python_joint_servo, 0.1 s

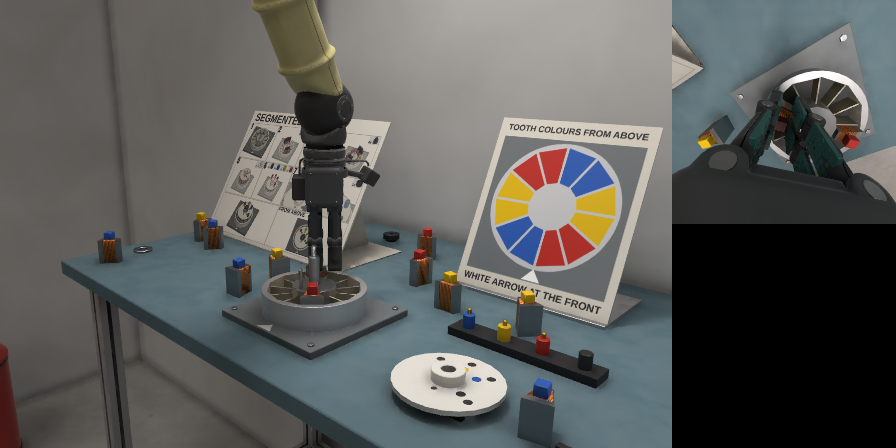R joints 139 0 3 111 -5 -29 51, 697 -201 78, 0 0 -100, -70 -71 0, 16. Torso joints 655. Base. Camera 92 -854 368, 67 70 -26, 72 -69 0
arm.servo_j([2.433, 0.007, 0.049, 1.936, -0.084, -0.500, 0.881])
arm.gripper.move(0.016)
torso.move(0.655)
base.move(0.000, 0.000, 0.000)

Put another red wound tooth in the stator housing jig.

arm.servo_j([2.433, 0.007, 0.050, 1.937, -0.084, -0.499, 0.882])
arm.gripper.move(0.030)
